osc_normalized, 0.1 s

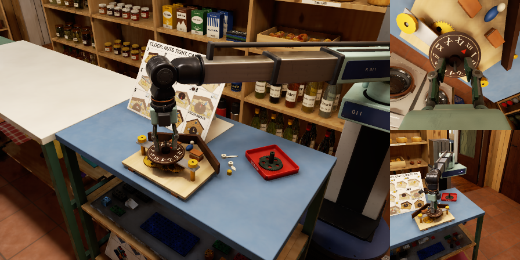R 758 -461 101, 0 0 -100, -71 71 0, 38. Base. Camera 1303 66 621, -67 -52 -53, -61 79 0

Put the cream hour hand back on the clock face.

[-0.016, 0.020, 0.088, 0.000, 0.000, 0.059, 0.41, 0.000, 0.000, 0.000]
